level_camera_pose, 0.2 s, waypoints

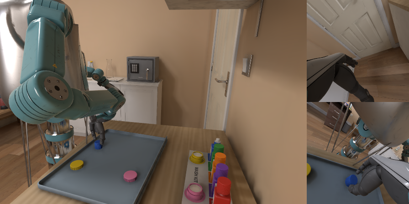R -226 375 692, 0 100 0, -72 0 69, 25, tips 15 19 124, 15 73 126, 7 44 74. L -276 376 1274, 0 100 0, -93 0 -38, 96, tips 15 12 123, 21 -106 124, 4 -106 125. Base. Camera 419, 1 28 96, 100 -2 0
R443594423500600500428500569025t500500500i500500500m500500500 L431594568500600500407500462096t500500500i500500500m500500500 B500500500

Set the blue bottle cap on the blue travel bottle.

R443597423500600500428500569019t500504500i500494500
